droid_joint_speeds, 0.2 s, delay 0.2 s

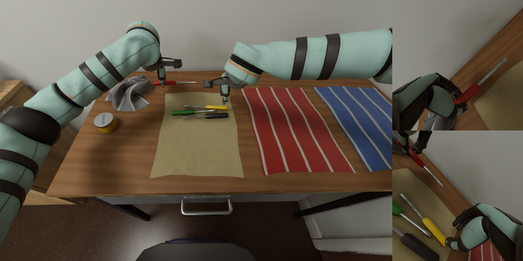R joints 114 54 -95 103 -137 77 -117, 605 -95 178, 1 0 -100, 100 -3 1, 25, tips 13 21 104, 18 58 105, 3 58 105. L joints 84 39 -46 83 75 -105 89, 678 119 182, 0 0 -100, -99 -10 0, 11, tips 13 -29 103, 17 -52 105, 4 -53 105. Torso joints 148. Base. Head 0 39. Camera 211 0 526, 59 0 -81, 0 -100 0

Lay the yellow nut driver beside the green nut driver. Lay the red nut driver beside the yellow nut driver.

[0.07, 0.40, 0.02, 0.13, 0.18, -0.05, -0.28, 0.60, 0.000, -0.007, -0.001, 0.000, 0.006, 0.000, 0.000, 0.010, 0.000, 0.00, -0.08, -0.05, 0.15, 0.06, -0.11, 0.14, 1.00, 0.000, 0.000, 0.000, 0.000, 0.000, 0.000, 0.000, 0.000, 0.000, 0.000, 0.000, 0.000, 0.00, 0.00, 0.00]
